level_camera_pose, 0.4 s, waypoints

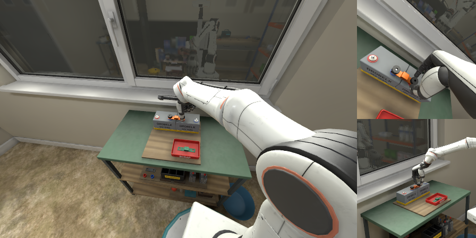R 25 501 561, 0 100 -1, 13 1 99, 14, tips 21 42 176, 21 93 178, 9 62 105, -14 57 93, -30 56 84. Camera 644, 0 69 73, 100 0 0
R506625390500600499513501599014t500500500i500500500m500500500r500500500l500500500

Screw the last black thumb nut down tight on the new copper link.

R506626391500600499513501599010t501504500i501494499l501500500
